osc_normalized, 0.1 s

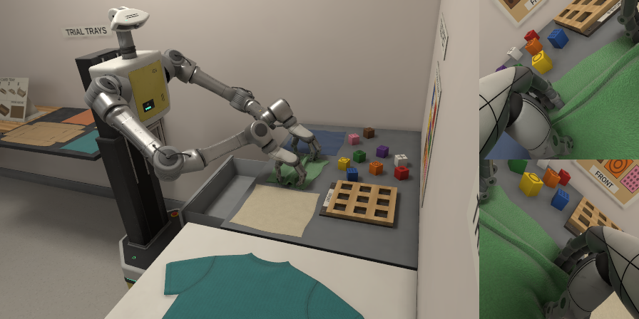R 759 -69 798, 2 0 -100, 100 7 2, 56, tips 13 15 134, 25 87 135, 6 88 135, -12 87 131. L 761 120 797, 2 0 -100, -99 13 -2, 48, tips 14 -24 133, 24 -82 135, 6 -95 135, -11 -95 131. Base. Camera 1135 -1184 1528, -41 78 -47, 91 41 -11

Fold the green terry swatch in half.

[0.000, 0.000, -0.003, 0.000, 0.000, 0.000, -0.08, 0.000, 0.000, 0.000, 0.000, 0.000, 0.000, 0.001, -0.007, -0.001, 0.000, 0.000, 0.000, 0.001, 0.000, 0.002, 0.000, 0.000, 0.000, 0.48, 0.003, 0.015, 0.004, 0.001, 0.012, -0.001, 0.000, 0.024, 0.000, 0.000, 0.023, 0.000, 0.000, 0.000, 0.000]
